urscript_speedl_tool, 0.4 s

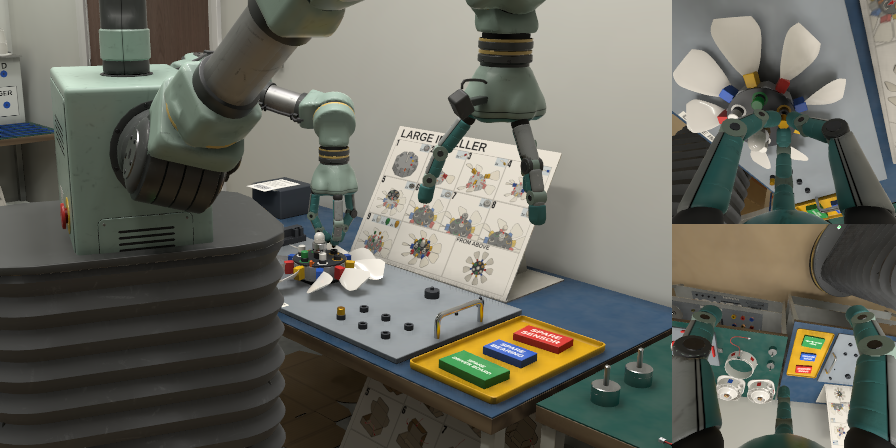R 187 242 984, 0 100 0, -36 0 93, 142, tips 0 -82 147, 71 41 147, -71 41 147. L -2 492 1661, 0 100 0, 76 0 65, 9, tips 0 12 146, 11 -6 146, -11 -6 147. Base. Camera 584, 0 27 96, 100 0 0

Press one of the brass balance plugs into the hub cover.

speedl(in_tool([0.000, 0.000, 0.000, 0.00, 0.00, 0.00]), a=5) # right
rq_move(0) # right
set_thumb([0.000, 0.000, 0.000]) # right
set_index([0.000, 0.000, 0.000]) # right
set_middle([0.000, 0.000, 0.000]) # right
speedl(in_tool([-0.002, 0.000, 0.016, 0.02, -0.02, 0.00]), a=5) # left
rq_move(255) # left
set_thumb([0.000, 0.000, 0.000]) # left
set_index([0.000, 0.000, 0.000]) # left
set_middle([0.000, 0.000, 0.000]) # left
set_base([0.000, 0.000, 0.000])
